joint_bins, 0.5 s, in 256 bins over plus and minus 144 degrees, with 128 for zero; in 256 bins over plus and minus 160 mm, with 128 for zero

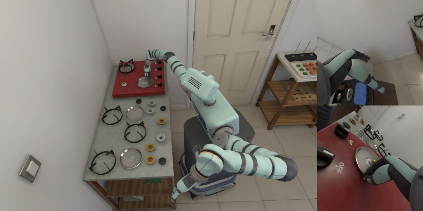R joints 76 105 -124 43 -24 110 21, 319 -684 75, 8 10 -99, 63 77 13, 0, tips 12 32 104, 18 43 104, 6 45 104. L joints 62 133 -19 106 144 -94 59, 400 426 385, 0 0 -100, -97 -25 0, 81, tips 13 10 103, 18 -89 104, 3 -90 105. Torso joints 156. Base. Camera 489 643 1118, -12 -67 -73, -96 27 -9

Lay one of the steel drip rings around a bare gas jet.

128 128 128 128 128 128 128 13 126 111 135 129 136 131 129 135 130 128 128 128 128 128 128 128 255 128 128 128 128 128 128 128 128 128 128 128 128 128
